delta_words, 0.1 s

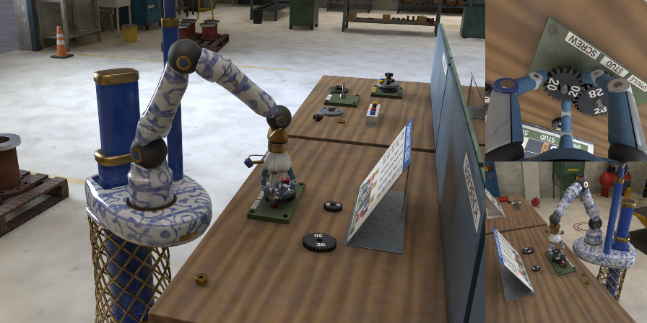R 110 728 1552, -1 100 -1, 28 1 96, 55, tips 0 -39 146, 29 17 146, -29 17 145. Base. Camera 1648, 0 37 93, 100 -1 0

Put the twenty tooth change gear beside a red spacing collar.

R down 5 near 1 tipaway 0 close 15t500526491i477479488m523480488 B500500500
